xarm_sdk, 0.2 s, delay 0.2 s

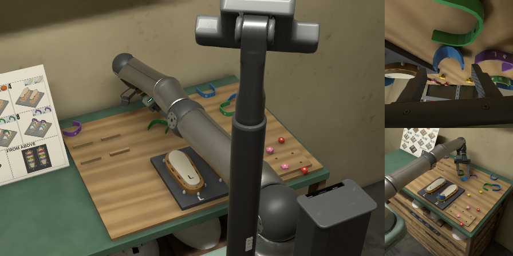R 669 -48 60, -49 -53 -69, 84 -49 -22, 67. Base. Camera -688 532 1141, 72 -33 -61, -42 -91 -1
arm.set_servo_cartesian([669.3, -48.5, 60.4, -162.3, 43.5, 72.0])
arm.set_gripper_position(518)
base.move(0.0, 0.0, 0.0)

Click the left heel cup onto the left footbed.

arm.set_servo_cartesian([657.6, -61.2, 43.7, -162.3, 43.6, 71.9])
base.move(0.0, 0.1, 0.0)
